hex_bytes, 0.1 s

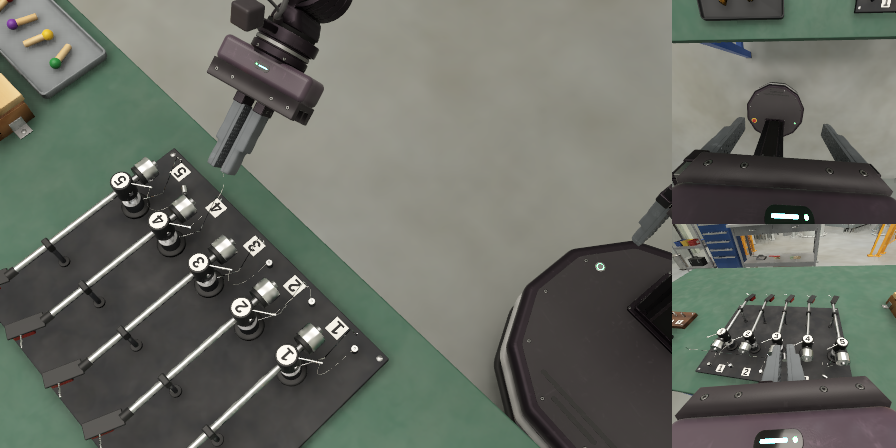R -134 655 395, -48 50 -72, -83 0 56, 7. L 310 593 228, 0 100 0, -61 0 79, 110. Camera 796, -2 90 43, 100 2 0

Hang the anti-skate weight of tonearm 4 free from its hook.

7DE7DE8028057F6805F01800800800800800800000
